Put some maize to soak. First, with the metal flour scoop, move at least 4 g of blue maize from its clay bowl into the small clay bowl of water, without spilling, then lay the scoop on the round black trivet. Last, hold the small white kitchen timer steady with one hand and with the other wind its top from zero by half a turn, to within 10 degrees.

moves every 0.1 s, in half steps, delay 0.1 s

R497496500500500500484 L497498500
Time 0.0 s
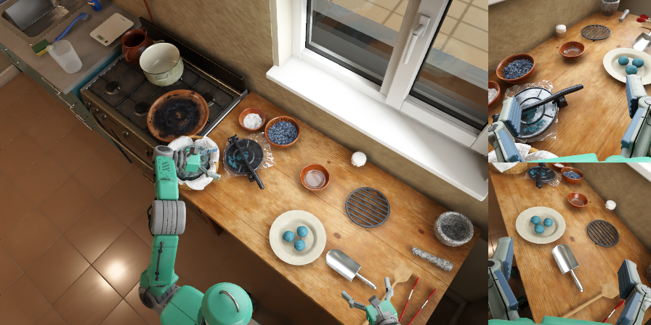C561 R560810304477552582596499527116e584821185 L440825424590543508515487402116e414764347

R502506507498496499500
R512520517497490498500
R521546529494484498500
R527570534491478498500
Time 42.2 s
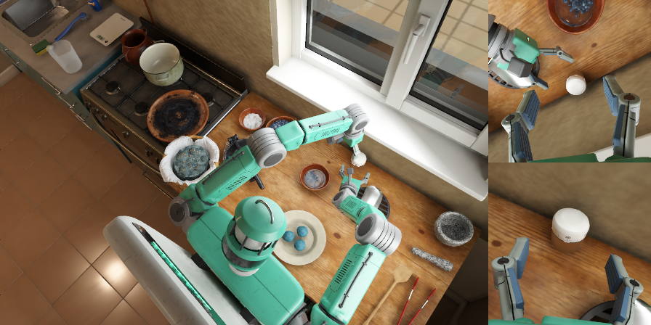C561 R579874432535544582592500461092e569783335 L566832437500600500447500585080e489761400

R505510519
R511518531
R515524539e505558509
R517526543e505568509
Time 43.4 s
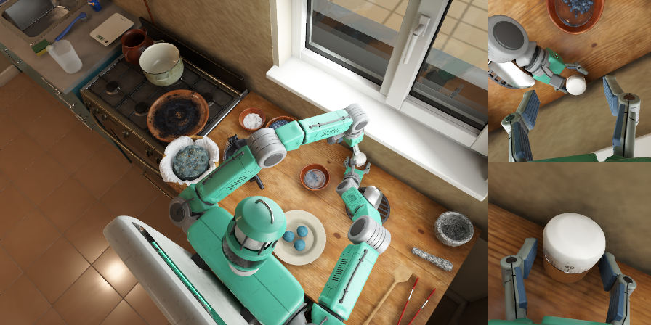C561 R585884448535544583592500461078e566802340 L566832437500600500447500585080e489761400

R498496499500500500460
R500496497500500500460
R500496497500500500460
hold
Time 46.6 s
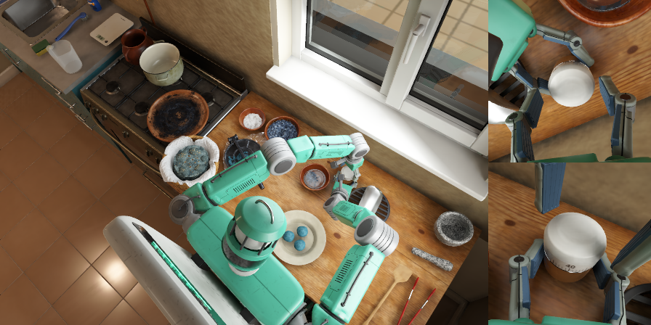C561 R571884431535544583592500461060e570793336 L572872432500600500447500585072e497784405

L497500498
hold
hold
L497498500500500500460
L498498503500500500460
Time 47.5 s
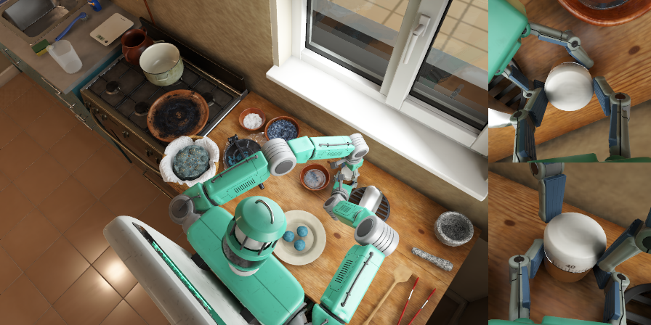C561 R571884431535544583592500461060e570793336 L572874432500600500447500585060e498786405

L497498498500500500490
L497498498500504500490
L497498498498522499500
L497498498498546499500
L497498498500576500500
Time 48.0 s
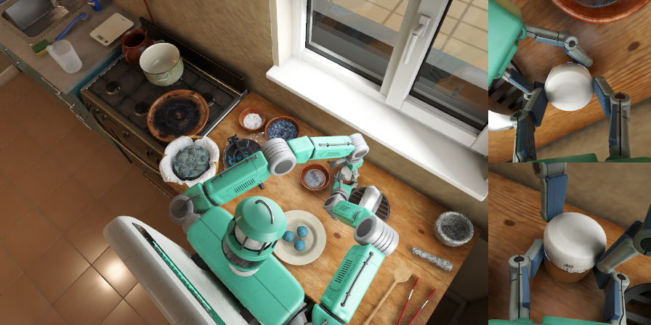C561 R571884431536544582592500460060e569793336 L572874432500600500461500592060e497786406

L497498498500598500500
L497498498498608499500
L497498498498610499500
L497498498498610499500
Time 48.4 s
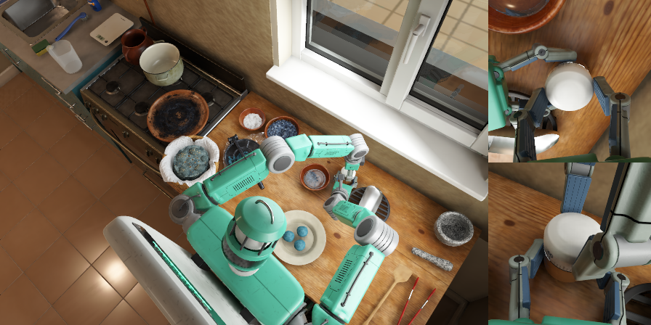C561 R571884431536544582592500460060e569793336 L572874432500600500532500595060e496787409

L497498498500610500500
L497498498500610500500
L497498498500610500500
L497498498498612499500
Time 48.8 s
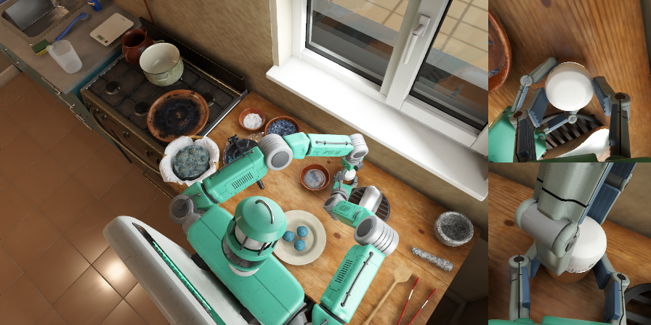C561 R571884431535544582592500460060e570793336 L572874432500600501590500544060e495787412

L497498498499612502500
L497498498499610502500
L497498498500610500500
L497498498500610500500
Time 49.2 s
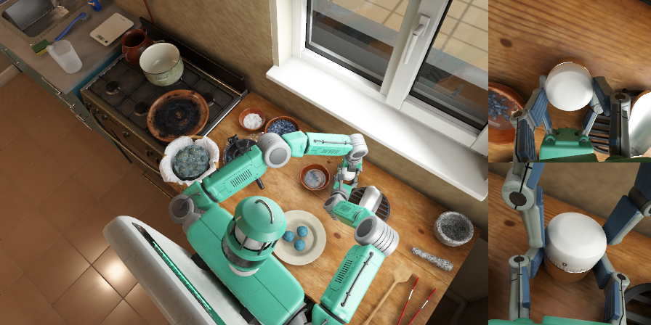C561 R571884431535544582592500460060e570793336 L572874432500600500594500467060e493789415

L497498498500608500500
L497498498500588500500
L497498498500564500500
L497498498500536500500
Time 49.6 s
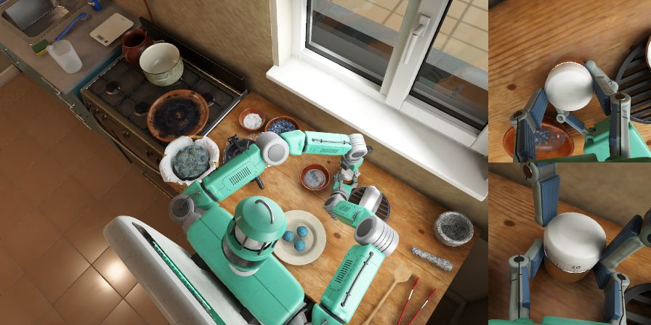C561 R571884431536544582592500460060e570793336 L572874432501600500560500420060e492790416

hold
hold
hold
L497498498502500501513
hold
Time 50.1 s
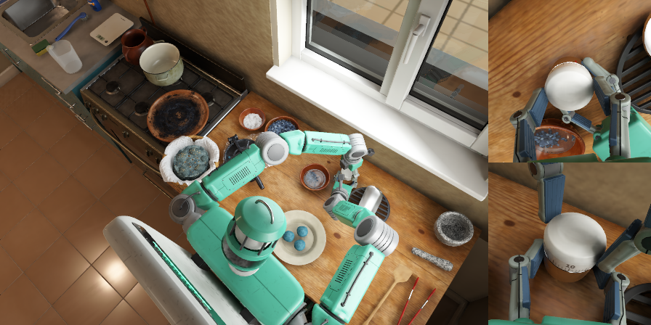C561 R571884431536544583592500460060e570793336 L571874432501600500552500414060e492790417

hold
hold
hold
hold
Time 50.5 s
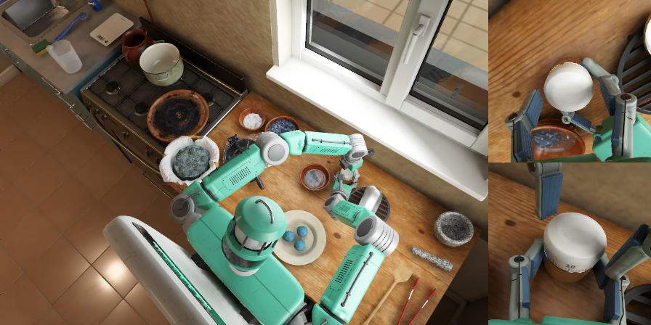C561 R571884431535544583592500461060e570793336 L571874432500600500552500414073e492790417

L497484498e503512502
L497464498
L485452506500498500500
L462448516500492500500
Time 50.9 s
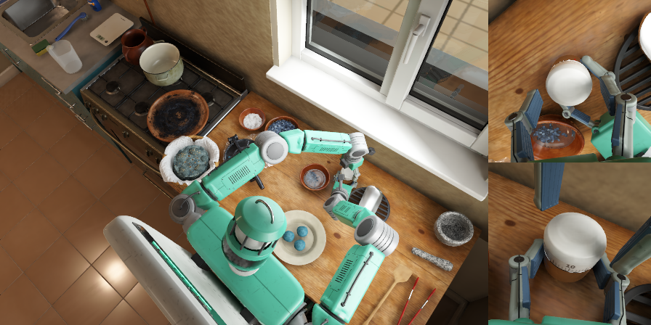C561 R571884431535544583592500461060e570793336 L571869433500600501552500415073e491787418

L434458530500484500500
L412470539498476499500
R505496506 L398476540497470500500
R515496519 L393472531499466502500
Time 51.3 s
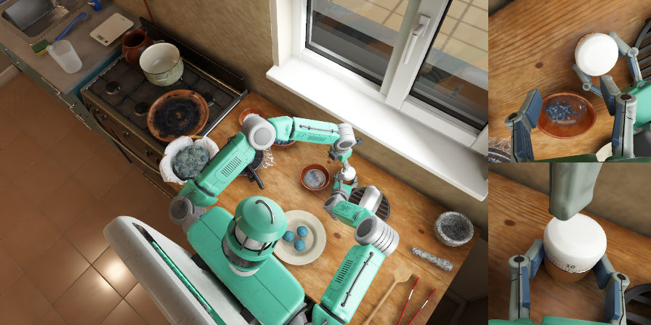C561 R571884431535544583592500461060e570793336 L555862440500600500565500424073e477773427

R527496531 L392466523502464501500
R534496538 L392462516500462500500
R537496541 L407464512499466502500
R537496541e490530510 L433472509499476502500
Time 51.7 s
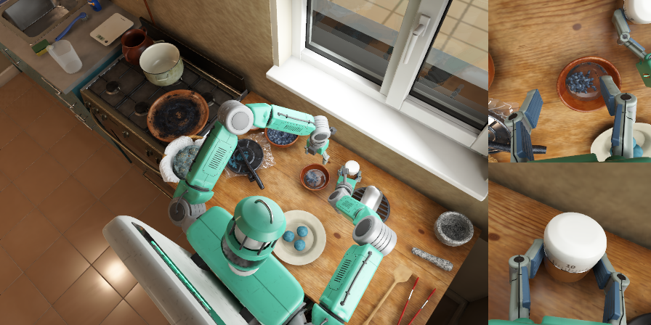C561 R578884440535544582592500461060e569797338 L533856444501600500582499443073e460758432

R533496533e488524509 L462484504500486503500
R525494524e489524511 L484492498
R515494514 L498494496
L501496496
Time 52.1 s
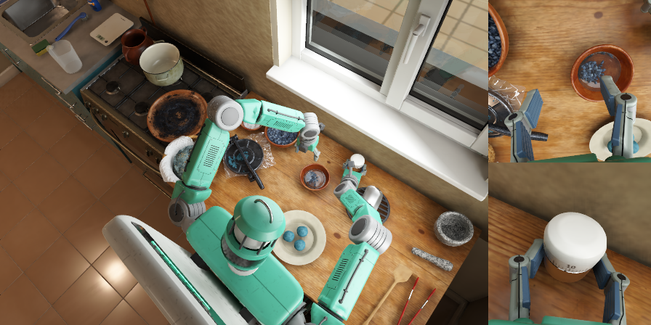C561 R583884446535544583592500461060e567801339 L528854445500600500586500448073e456755431

L500496497500500500500
hold
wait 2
L501496496
R501496496 L502496494
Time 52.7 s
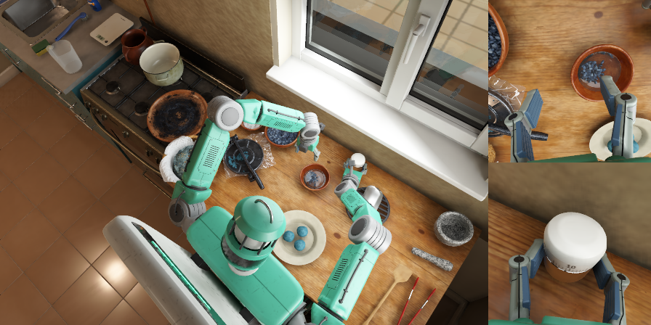C561 R583884446535544583592500461060e567801339 L528854445500600500586500448073e456755432

hold
L501496496
R501494496
L500496497
R501494496500500500521
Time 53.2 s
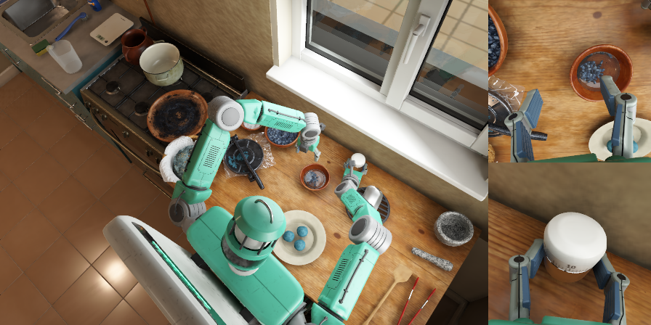C561 R584884446535544583592500461060e567801339 L528854445500600500586500448073e457755431

R498496496
hold
hold
hold
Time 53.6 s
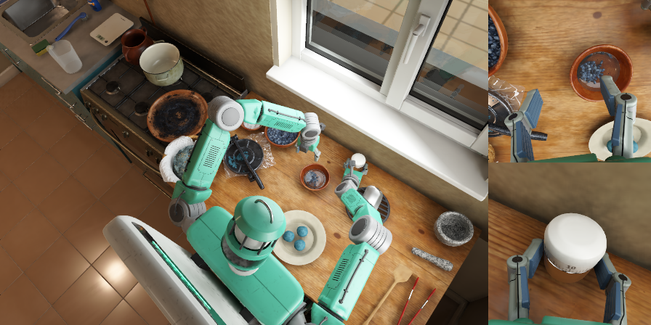C561 R583884446535544583592500461073e567800339 L528854445500600500586500448073e457755431

hold
R499494494
R495480484
R489462469
R481440450
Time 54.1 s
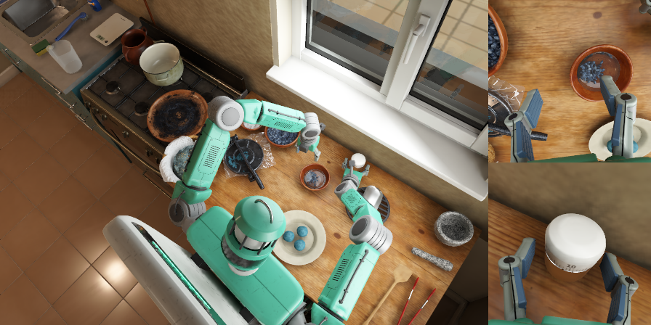C561 R583882445535544582592500461082e568799338 L528854445500600500586500448073e457755431

R473426436
R474418432e510408467
R473420436e503414467
R481434455e498434473
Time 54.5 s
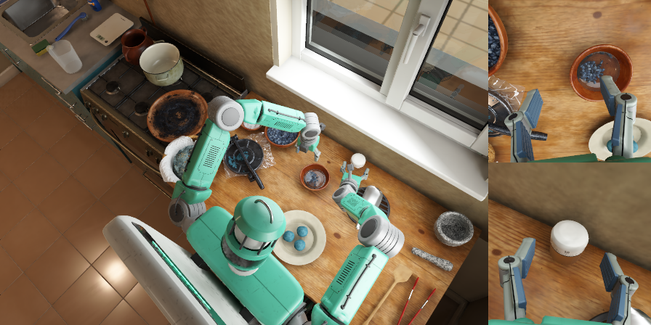C561 R578869433535544583592500461081e571782332 L528854445500600500586500448073e457755431

R488454473e498462483
R496472489e498482493
R499488494e498496499
hold
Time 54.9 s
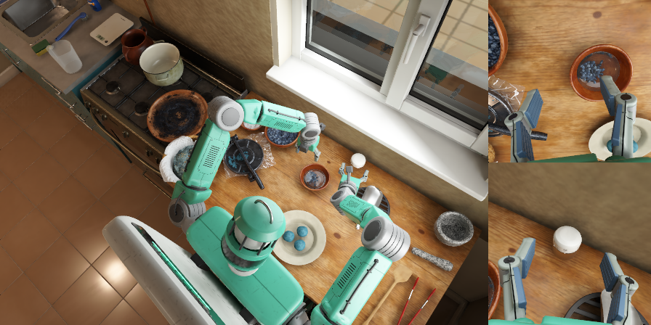C561 R575859427535544583592500461081e571771328 L528854445500600500586500448073e457755432

hold
hold
hold
hold
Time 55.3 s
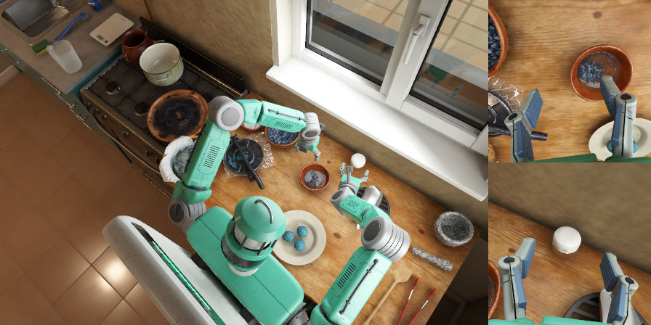C561 R575859427535544583592500461081e571771328 L528854445500600500586500448073e457755431

hold
hold
hold
hold
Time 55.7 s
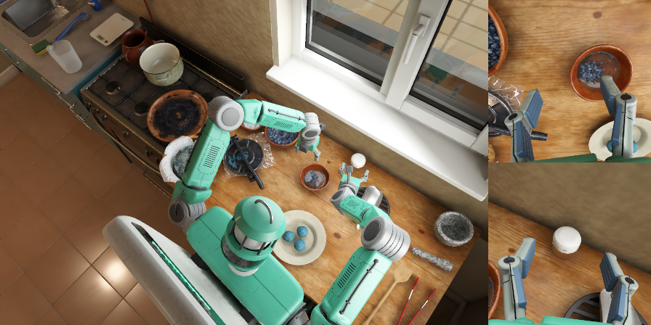C561 R575859427535544583592500461081e571771328 L528854445500600500586500448073e457755431

hold
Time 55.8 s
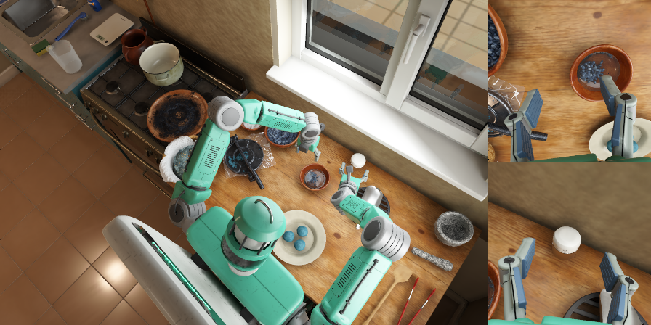C561 R575859427535544583592500461081e571771328 L528854445500600500586500448073e457755431

hold
hold
hold
hold
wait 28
done
